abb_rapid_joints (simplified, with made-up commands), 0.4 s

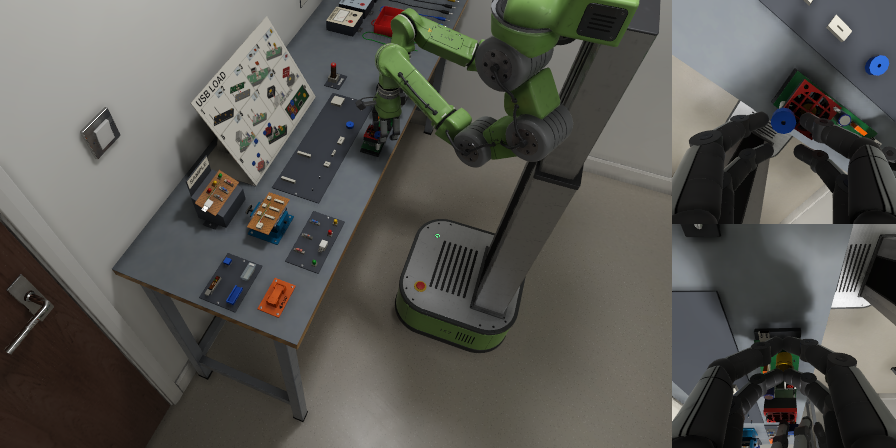R joints -7 -33 56 84 155 129 -34, 387 -74 903, 1 35 -93, -100 1 -1, 0, tips 18 -7 146, 18 6 146, -18 5 144, -18 -8 144. L joints -26 -40 72 77 125 141 -85, 362 62 932, 0 0 -100, 56 -83 0, 31, tips 19 23 146, 18 -24 147, -18 -18 146, -18 19 145. Torso joints 781. Base. Camera 87 1127 1997, 22 -54 -81, -93 -37 -1
T_ROB_R: MoveAbsJ [-6.5,-33.5,55.7,84.4,154.9,128.9,-34.1], v10, fine, tool0;
T_ROB_R: g_MoveTo 0.0;
T_ROB_R: Set_thumb [18.5,-7.2,145.9];
T_ROB_R: Set_index [18.4,5.8,146.2];
T_ROB_R: Set_middle [-18.4,5.5,144.2];
T_ROB_R: Set_ring [-18.4,-7.8,144.3];
T_ROB_L: MoveAbsJ [-25.8,-39.7,71.9,77.2,125.1,141.0,-84.9], v10, fine, tool0;
T_ROB_L: g_MoveTo 30.8;
T_ROB_L: Set_thumb [18.7,23.2,146.4];
T_ROB_L: Set_index [18.4,-23.6,146.9];
T_ROB_L: Set_middle [-18.4,-18.5,145.5];
T_ROB_L: Set_ring [-18.4,18.8,145.2];
Set_torso [781.4];
Set_base [0.0,0.0,0.0];

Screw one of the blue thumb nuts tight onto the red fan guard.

T_ROB_R: MoveAbsJ [-6.9,-33.2,55.1,83.8,154.6,128.2,-33.7], v20, fine, tool0;
T_ROB_R: Set_thumb [18.5,-4.5,144.8];
T_ROB_R: Set_index [18.4,3.0,145.2];
T_ROB_R: Set_middle [-18.4,3.1,144.0];
T_ROB_R: Set_ring [-18.4,-5.7,144.1];
T_ROB_L: MoveAbsJ [-25.9,-30.3,61.8,81.6,119.0,148.9,-38.9], v150, fine, tool0;
T_ROB_L: g_MoveTo 30.6;
T_ROB_L: Set_thumb [18.7,23.8,146.4];
T_ROB_L: Set_index [18.4,-24.1,146.8];
T_ROB_L: Set_middle [-18.4,-22.4,146.4];
T_ROB_L: Set_ring [-18.4,22.6,146.4];
